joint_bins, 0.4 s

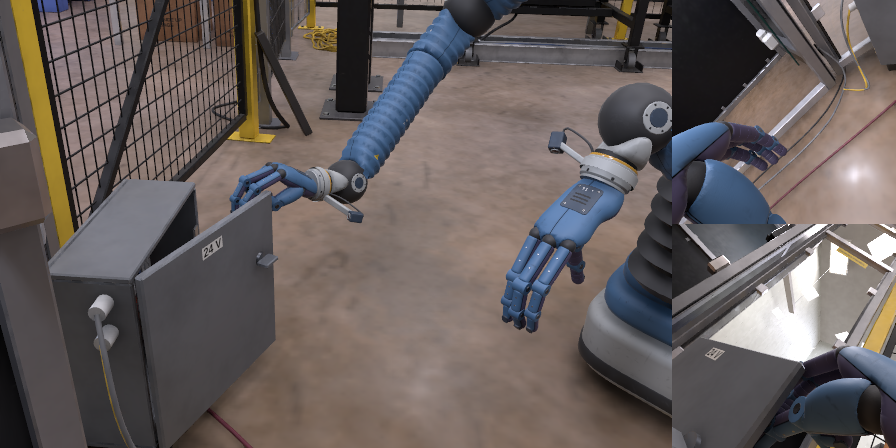R joints 19 54 -33 79 -107 -46 163, 733 -606 308, 89 -5 -44, 44 -2 90, 25, tips 15 22 145, 23 61 142, 6 61 143, -9 32 70. L joints 30 3 -41 110 -15 -88 39, 628 -75 382, 0 0 -100, -100 0 0, 116, tips 15 27 139, 23 -111 142, 6 -111 142, -11 -111 137. Torso joints 108. Camera 1282 274 837, -58 -67 -46, -76 65 2

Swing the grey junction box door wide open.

112 118 139 158 146 137 87 54 128 128 128 129 128 128 128 128 128 128 128 128 128 128 128 128 128 128 128 255 128 128 128 128 128 128 128 128 128 128 128 128 128
